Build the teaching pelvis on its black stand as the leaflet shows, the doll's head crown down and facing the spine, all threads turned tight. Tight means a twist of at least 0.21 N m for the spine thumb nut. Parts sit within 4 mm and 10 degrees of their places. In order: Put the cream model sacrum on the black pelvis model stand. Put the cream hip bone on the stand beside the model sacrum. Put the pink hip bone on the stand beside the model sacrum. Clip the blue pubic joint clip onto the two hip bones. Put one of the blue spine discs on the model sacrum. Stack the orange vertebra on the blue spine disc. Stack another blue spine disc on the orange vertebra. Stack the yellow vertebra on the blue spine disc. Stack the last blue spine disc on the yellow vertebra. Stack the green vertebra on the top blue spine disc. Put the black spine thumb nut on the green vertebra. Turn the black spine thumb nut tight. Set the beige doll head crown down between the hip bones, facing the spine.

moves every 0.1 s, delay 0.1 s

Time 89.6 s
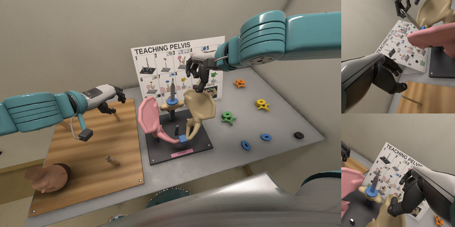C555 R521573332476597500472493596029t516517607i516577608m506544574e611524298 L451590321503594533450529419032t515477625i523430626m507430625e376540249 E485555

R548500519508498492500e529514469
R548501519508498492500e525514469
R549502519508498492500
R549502519509498492500
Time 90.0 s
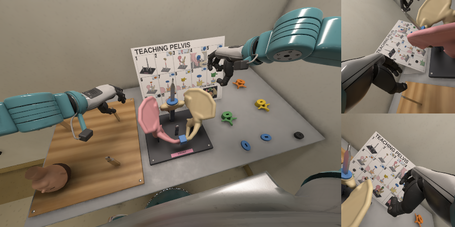C555 R543573340488599510468486594029t516517607i516577608m506544574e623530284 L451590321503594533450529419032t515477625i523430626m507430625e376540249 E485555

R549503518509498492500
R549503518508498492500
R548503518508498492500
R544503516508498493500
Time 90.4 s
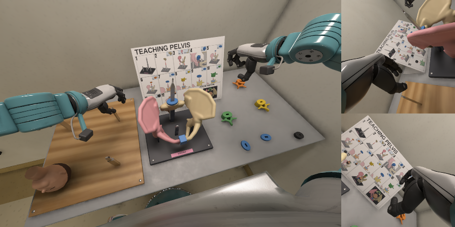C555 R562574348497598521463479591029t516517607i516577608m506544574e630536271 L451590321503594533450529419032t515477625i523430626m507430625e376540249 E485555

R539503513507498494500
R528502508505499495500
R517501502504499497500e501508488
R508500500
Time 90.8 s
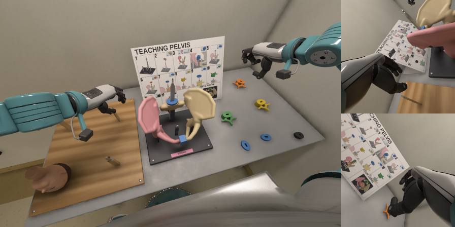C555 R579575353505595531458474587029t516517607i516577608m506544574e633540262 L451590321503594533450529419032t515477625i523430626m507430625e375540249 E485555

hold
R500500500
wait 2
Rt501498504i500503505m500500504
Rt502491513i501512514m499505523
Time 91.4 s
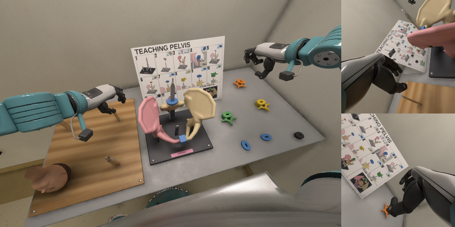C555 R580575353506595532458473587029t516517607i516577608m506544574e633541260 L451590321503594533450529419032t515477625i523430626m507430625e376540249 E485555

Rt501481516i503522516m499528544
Rt497476512i505522510m499552544
Rt499481504i506515502m500555526
Rt499489499i505506499m502538507
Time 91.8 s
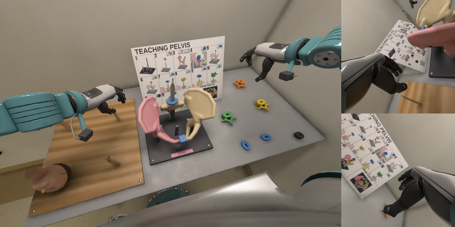C555 R580575353506595532458473587081t516495624i520603625m505579623e633541260 L451590321503594533450529419032t515477625i523430626m507430625e376540249 E485555

Rt500495499m502517500
hold
Rt499499500i501503499
Rm500501500
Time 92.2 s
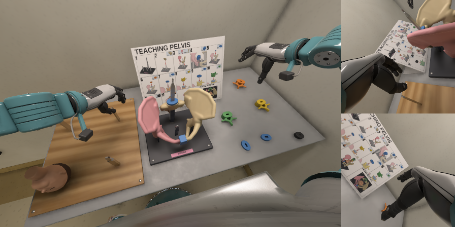C555 R580575353506595532458473587096t515487623i523602625m507606625e633541260 L451590321503594533450529419032t515477625i523430626m507430625e376540249 E485555

R501502501500500499500t500503501i501498500m500497500
R504507506499498498500t500509501i500492500m500491500
R508513512499495497500t500511501i500491500m500488500
R512521520499492494500t500503501i500501499m500498500
R516528526498489492500t500507501i500499500m500496500
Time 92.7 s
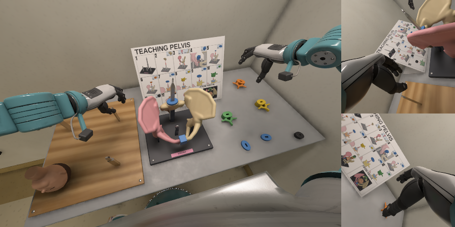C555 R582577355507595531456475586090t516493624i524597627m507600625e633541262 L451590321503594533450529419032t515477625i523430626m507430625e376540249 E485555

R519532530498488491500t500501500i500501500m500499500
R521534532499487491500t500505500i500496500m500496500
R522535533500486490500t500504500i500497500m500497500
R522536533501486490500t499500500i500499500m500499500
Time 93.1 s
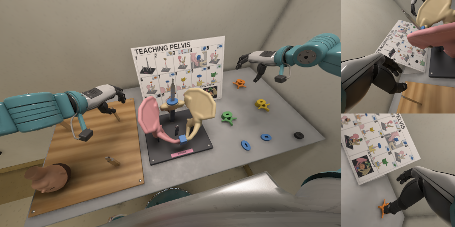C555 R590591368513594530437484576081t516499625i524595626m507595625e630538271 L451590321502594533450529419032t515477625i523430626m507430625e376540249 E485555

R522536532502487490500t499500500m500499500
R522535531502487490500t500504500i500498500m500497500
R519532528502488490500t500499500i500501500m500499500
R516529524502489491500t500503500i500498500m500498500
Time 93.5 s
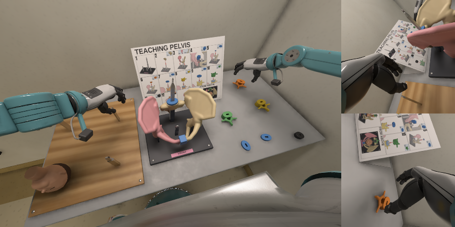C555 R600606382520592535422494562077t515501625i524594626m507593625e622539286 L451590321502594533450529419032t515477625i523430626m507430625e376540249 E485555

R511523516502492494500t500497499i500501500m500502500
R506516509502495496500
R502507504
R501502501
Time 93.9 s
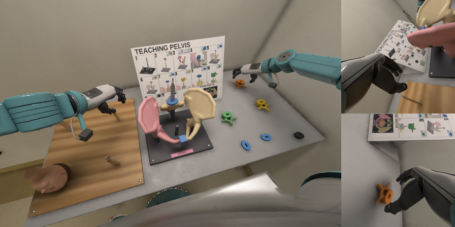C555 R605616389524589539415500552077t515501625i524594626m507593625e615546294 L451590321502595533450529419032t515477625i523430626m507430625e376540249 E485555

hold
hold
R502505502500499500500t500504500i500499499m500497500
R503510504500498500500t500506500i500493500m500491500
R504515506t500506500i500489500m500490500
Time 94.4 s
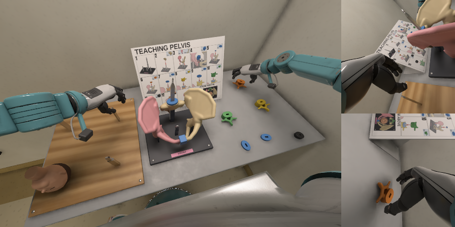C555 R605617390524588540414500551078t515501624i524593626m507593625e614547295 L451590321503594533450529419032t515477625i523430626m507430625e376540249 E485555

R505517507t500506500i500495500m500495500
R504515507t500505500i500496500m500497500
R503511505t500502500i501500500
R502506502t500505500i500497500m500496500
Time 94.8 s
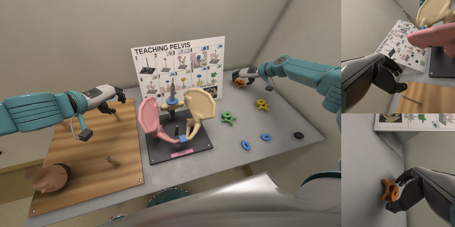C555 R607624392523588540413500550062t515508624i524585626m507585625e609553298 L451590321502595533450529419032t515477625i523430626m507430625e376540249 E485555

Rt500501500i500500499m500499500
Rt500506500i500498500m500498500
Rt500500501m500501500
Rt500502500i500497500m500497500
Rt500504500i500495500m500495500
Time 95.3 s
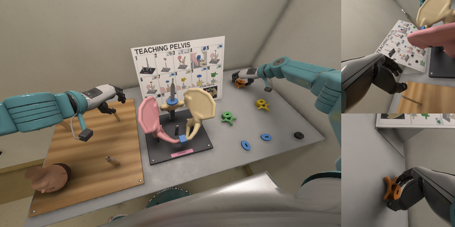C555 R608625393523588540413500550056t515512624i524583625m507582625e608555299 L451590321503594533450529419032t515477625i523430626m507430625e376540249 E485555

Rt500504500i500495500
Rt500504500i500495500m500495500
Rt500504500i500495500m500495500
Rt500504500i500495500m500495500
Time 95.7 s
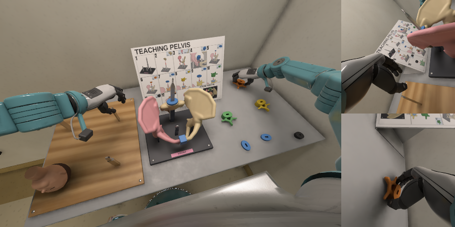C555 R608625393524588540414500550046t515516625i524577625m506577625e608555299 L451590321503594533450529419032t515477625i523430626m507430625e376540249 E485555

Rt500499500i500495500m500499500
Rt500501500i500499500m500499500
Rt500506499i500499500m500497499
Rt501512498i499497499m500495498
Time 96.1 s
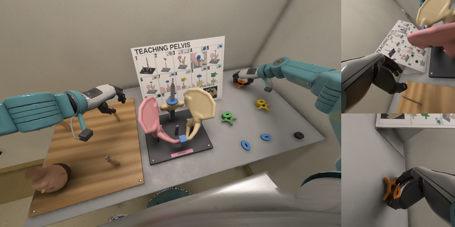C555 R608625393524588540414500550044t515515625i524573625m506575626e608555299 L451590321503594533450529419032t515477625i523430626m507430625e376540249 E485555

R500499500t501515498i499495499m500493498
R500491500i499494499
R500482500t501514498i499493499m500492498
R500479500
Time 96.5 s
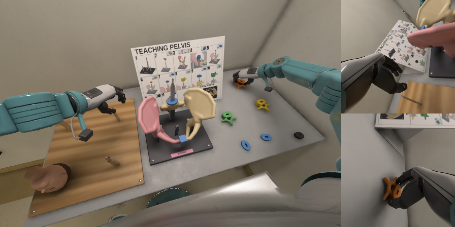C555 R608624393524588540414500550041t515518624i524573625m507574625e608554299 L451590321503595533450529419032t515477625i523430626m507430625e376540249 E485555

R500482500t500511498i500494499m500493498
R499489500500499500500t500509499i500496500m500494499
hold
Ri499496499
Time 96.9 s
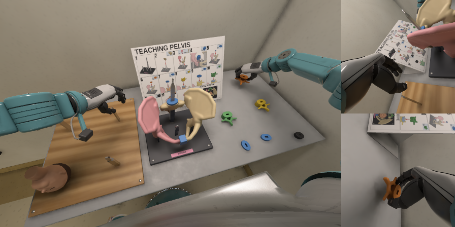C555 R608617393524588541413500550041t515518624i524573625m507574625e611550297 L451590321503594533450529419032t515477625i523430626m507430625e376540249 E485555

hold
R500499500 L500499500
R499494500e500502497 L500494500e500507496
R499484501501500500500e498503494 L500485499e501512492
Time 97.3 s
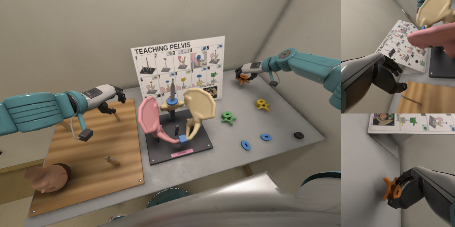C555 R608617393523588541413500550041t515517625i524573625m507573626e611549297 L451590321503595533450529419032t515477625i523430626m507430625e376540249 E485555

R501476500e495501494 L500478499501500500500e503510490
R501473499e493497495 L500474499e505505491
R501476500e491494497 L500475500e506501493
R500479501e490492499 L500480501e506499494
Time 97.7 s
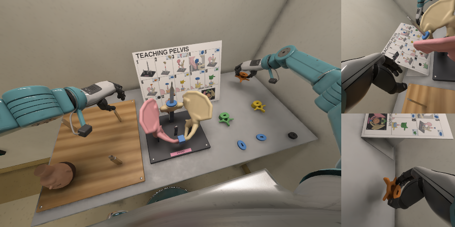C555 R607614396523588541413500549041t515517625i524573625m507573626e609557298 L451588324503594533450530419032t515477625i523430626m507430625e376550248 E485555

R500482500e488492501 L500483501e507499494
R500485500e484491503 L500485500e508501494
Re483493505 L500492500499500500500e509507494
Rt501511498 Le507510497
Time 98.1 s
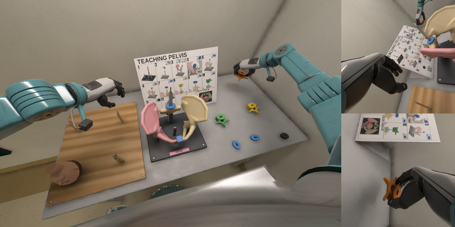C555 R606615400523588541413500549041t515517625i524573625m507573626e603562302 L450589328503594533450530419032t515477625i523430626m507430625e378559249 E485555

hold
R501500501499501500500
L500498500
R500498500500500500500
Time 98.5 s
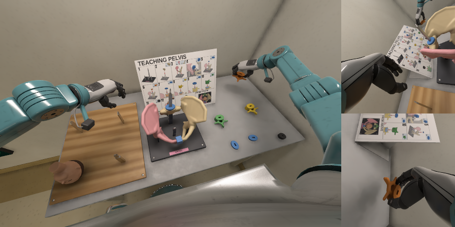C555 R606617400523588541413500550041t515518624i524573625m507573626e600563304 L450591329503595532450529419032t515477625i523430626m507430625e379563249 E485555

R497495499500502500500
R494489498500506500500
R487485493500511500500
R478484487500515500500e526503476
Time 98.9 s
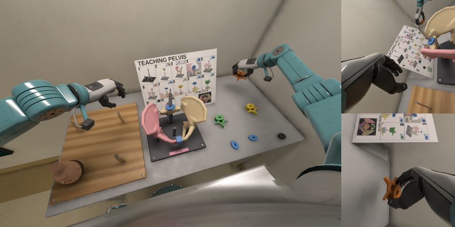C555 R605615400525588539415500553041t515518624i524573625m507573626e603564301 L449590329503595532450529419032t515477625i523430626m507430625e379563249 E485555

R471484483499517501500
R468484482499518501500t501512498i500495499
R467485481500519501500t501514498m499493498
R467486480500519501500i499494499
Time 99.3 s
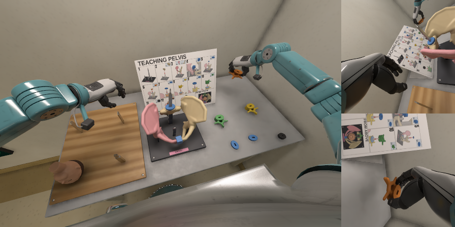C555 R596609394533589533428501570041t515518624i524573625m507573626e612563293 L449590329503595532450529419032t515477625i523430626m507430625e379563249 E485555

R468484481500520502500
R469485482499520502500m500493498
R469485482499519501500
R469485482500519501500
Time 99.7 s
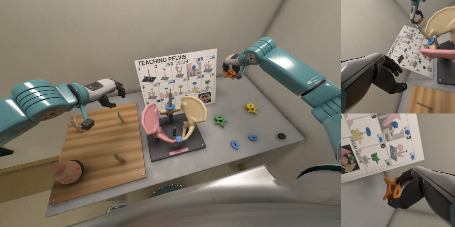C555 R582603386540589522451500587040t516518624i524573625m506573625e611565293 L449590329503595532450529419032t515477625i523430626m507430625e379563249 E485555

R469485482500520501500
R469486481499519500500
R469485481499519500500
R469485482499519501500
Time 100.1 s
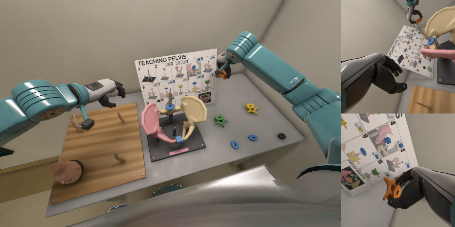C555 R568596376544590509481500598040t515518624i524573625m506573625e602568299 L449590329503595532450529419032t515477625i523430626m507430625e379563249 E485555

R469486482499519501500
R468487481499519500500e466495520
R469487483500516500500e480471523
R476489487500513500500e494449522
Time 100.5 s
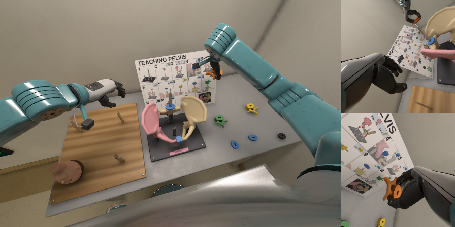C555 R556591369543590497506500600040t515518624i524573625m506573625e589569307 L449590329503595532450529419032t515477625i523430626m507430625e379563249 E485555

R484492489499512500500e497445518
R485493489499512501500e490449515
R479491486499514502500t500514497e480448514
R473487483499517502500e471446512
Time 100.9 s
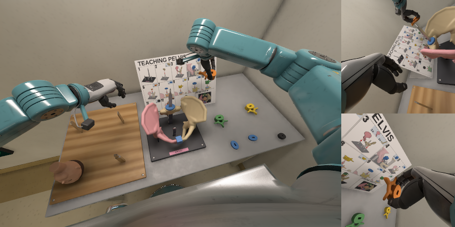C555 R545586362542590489527500596040t515518624i524573625m506573625e585548316 L449590329503595532450529419032t515477625i523430626m507430625e379563249 E485555

R471485481499519501500e465450508
R471485481500520501500e462457504
R471486481500520501500e460464501
R471487481500520501500e460469498
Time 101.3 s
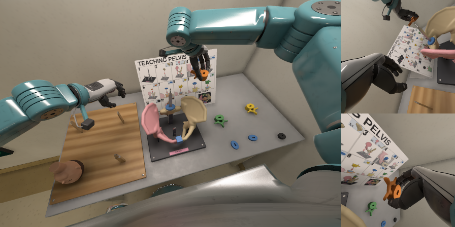C555 R533581355536591478552500586040t515518624i524573625m506573625e571527319 L449590329503595532450529419032t515477625i523430626m507430625e379563249 E485555

R470486481500519500500e460473496
R470486481500519500500e462477492
R471487481500519501500e463480491
R471488482500519501500e466481488
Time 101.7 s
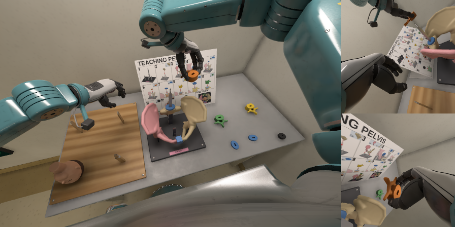C555 R520575346528591469574500567040t515518624i524573625m506573625e554516318 L449590329503595532450529419032t515477625i523430626m507430625e379563249 E485555

R472488481500519501500e465483487
R472489481500518501500e467486486
R474491483500518500500e470491486
R477494485500517500500e473494487
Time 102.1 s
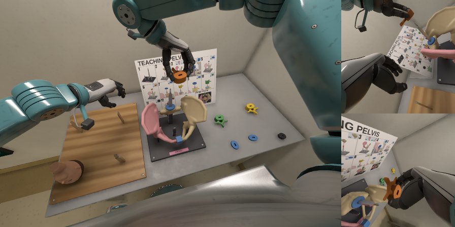C555 R508570338517591463590501544040t515518624i524573625m506573625e539508313 L449590329503595532450529419032t515477625i523430626m507430625e379563249 E485555

R486502490500513500500
R495509496500509500500
R500508500t500509499i500496500m500495499
hold
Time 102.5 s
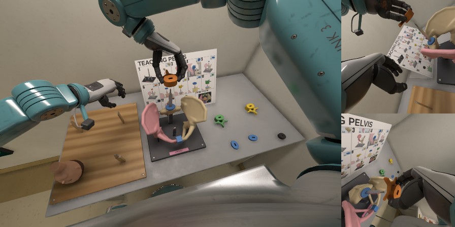C555 R501570334510591461597500525040t515518624i524573625m506573625e532508310 L450590329503595532450529419032t515477625i523430626m507430625e379563249 E485555

hold
Rt500510499
R500501500
R500507501500501500500
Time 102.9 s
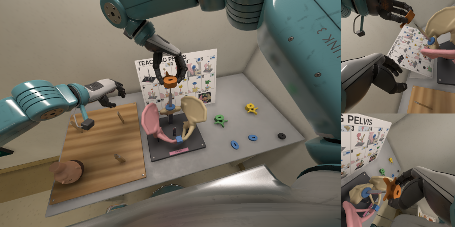C555 R501571334509591461597501524041t515518624i524573626m506574626e532509310 L450590329503595532450529419032t515477625i523430626m507430625e379563249 E485555

R500514501499501499500
R500517501499501498500
R500517500e499514505
R500516500e503514506
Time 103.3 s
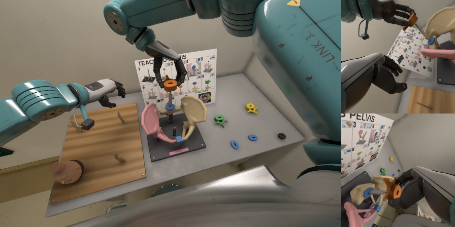C555 R501576334510591459597500523041t515518624i524573626m506574626e530512311 L449590329503595532450529419032t515477625i523430626m507430625e379563249 E485555

R500517500e505516506
R500522500e503518506
R500527500e502523507
R500529500e503524506
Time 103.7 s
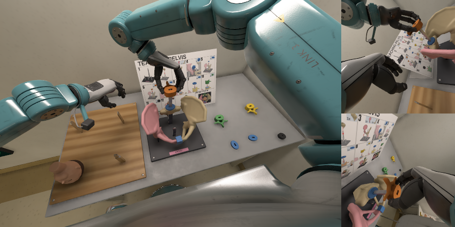C555 R501584334510591460597499523041t515518624i524573626m506574626e531519314 L449590329503595532450529419032t515477625i523430626m507430625e379563249 E485555

R500530500e503524504
R500529500
R500526500
R500519500e501515501
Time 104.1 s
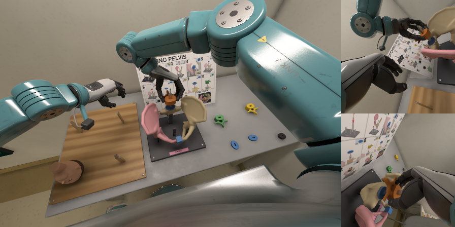C555 R501596334510591459597499523041t515518624i524573626m506574626e532530316 L449590329503595533450529419032t515477625i523430626m507430625e379563249 E485555

R500512500e501514502
R500506500t502510499i499496499
hold
hold
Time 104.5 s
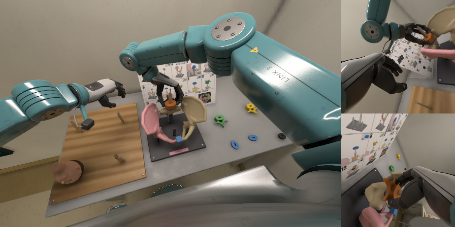C555 R501602334510591459597499523041t514518624i524573626m506574626e532535316 L449590329503595532450529419032t515477625i523430626m507430625e379563249 E485555

hold
Rt501505499i500498499m500497499
Rt499500500i501500500m500499500
Rt500499500i500501500m500501500
Rt500499500i500502500m500502500
Rt500498500i499503500m500503500
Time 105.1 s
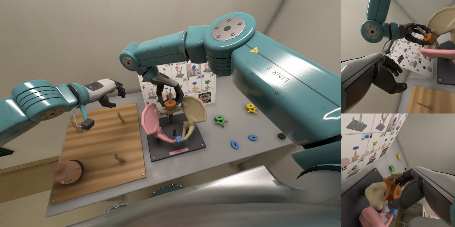C555 R501602334510591460597499523042t514516624i524573625m506574626e532535316 L449590329503595532450529419032t515477625i523430626m507430625e379563249 E485555

Rt500497500i500503500m500503500
Rt501492500i500509500m500508500
Rt501494500i500509500m500508500
hold
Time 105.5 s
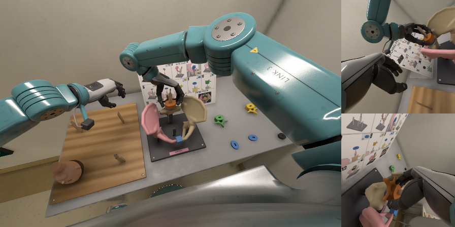C555 R501602334510591460597499523051t515513625i524578625m506579626e532535316 L449590329503595532450529419032t515477625i523430626m507430625e379563249 E485555

hold
hold
hold
R499497504
R497491510
